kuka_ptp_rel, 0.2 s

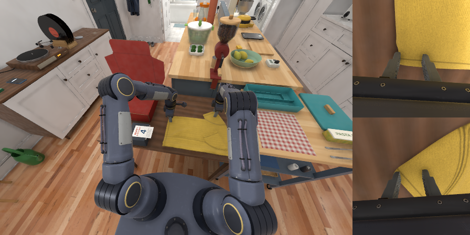R joints -16 67 -34 56 13 62 85, 636 -191 16, 0 0 -100, -100 1 0, 41. L joints -3 53 9 83 -35 53 -58, 544 121 16, 0 0 -100, -100 1 0, 40. Torso joints 422. Base. Camera 48 11 688, 60 9 -80, 15 -99 0

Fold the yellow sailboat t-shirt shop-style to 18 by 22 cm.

R: PTP_REL {A1 0.17, A2 0.28, A3 0.05, A4 -0.22, A5 0.04, A6 -0.07, A7 -0.02}
L: PTP_REL {A1 0.08, A2 0.29, A3 -0.10, A4 0.01, A5 -0.11, A6 -0.31, A7 0.04}
